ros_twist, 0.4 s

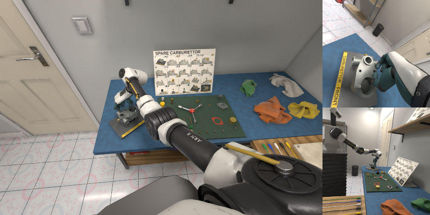R 609 -62 88, -1 3 -100, 17 99 3, 4, tips 18 33 107, 18 61 108, 6 43 74, -10 40 66, -22 39 59. Base. Head -26 49. Camera 70 -36 694, 58 -28 -76, -43 -90 1

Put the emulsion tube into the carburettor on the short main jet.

twist: {linear: {x: -0.008, y: -0.008, z: 0.050}, angular: {x: 0.00, y: 0.00, z: 0.00}}
gripper: {position: 0.004}
thumb: {thumb_x: 0.000, thumb_y: 0.000, thumb_z: 0.000}
index: {index_x: 0.000, index_y: 0.000, index_z: 0.000}
middle: {middle_x: 0.000, middle_y: 0.000, middle_z: 0.000}
ring: {ring_x: 0.000, ring_y: 0.000, ring_z: 0.000}
little: {little_x: 0.000, little_y: 0.000, little_z: 0.000}
cmd_vel: {linear: {x: 0.000, y: 0.000}, angular: {z: 0.000}}
head: {pan: 0.00, tilt: 0.00}
